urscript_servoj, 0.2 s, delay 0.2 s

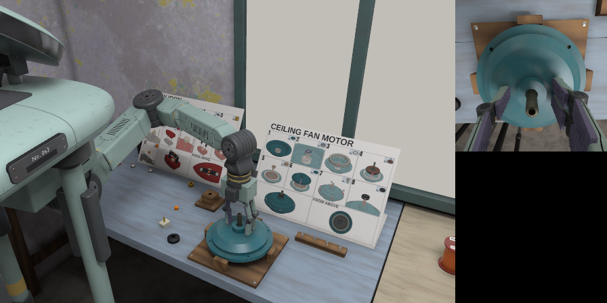R joints 2 104 85 118 75 88 -106, 420 -377 879, 0 0 -100, -25 -97 0, 59. Torso joints 619. Base. Camera -411 -629 1569, 84 28 -47, 31 -95 -2
servoj([0.0379, 1.8182, 1.4803, 2.0555, 1.3103, 1.5307, -1.8450])
rq_move(129)
set_torso([0.619])
set_base([0.000, 0.000, 0.0000])

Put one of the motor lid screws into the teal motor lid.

servoj([0.0339, 1.8599, 1.4172, 2.0271, 1.2444, 1.5733, -1.8296])
